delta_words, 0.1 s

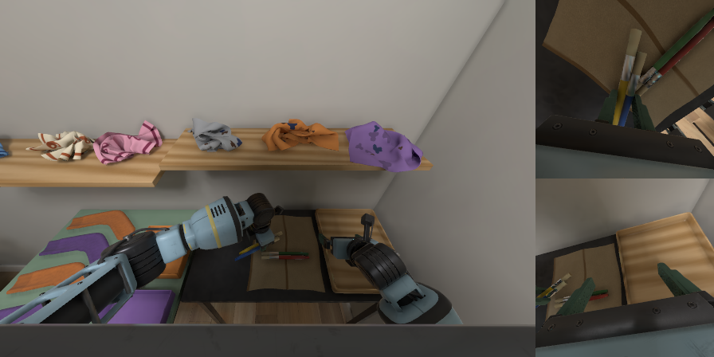R 235 534 304, 0 71 71, 100 1 -1, 110. L -26 625 331, -1 100 0, 47 1 -88, 27. Base. Head 0 42. Camera 680, 0 67 74, 100 0 0

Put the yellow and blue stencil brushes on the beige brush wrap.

R right 0 L right 22 near 8 cw 7 tipright 1 close 3 B500500500
